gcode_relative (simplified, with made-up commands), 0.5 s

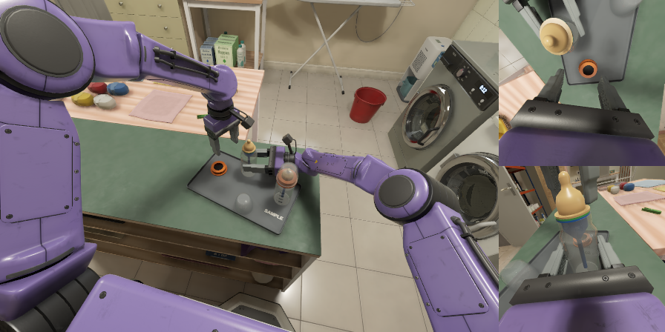R 559 138 68, -11 98 -14, 99 11 0, 55. L 550 210 137, 0 0 -100, -86 50 0, 65. Base. Camera 122 19 619, 59 16 -79, 25 -97 0

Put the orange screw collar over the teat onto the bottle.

T1 G91 G1 X0.0 Y0.0 Z0.0 A0.0 B0.0 C0.0 S49.2
T2 G91 G1 X-6.6 Y22.4 Z-60.1
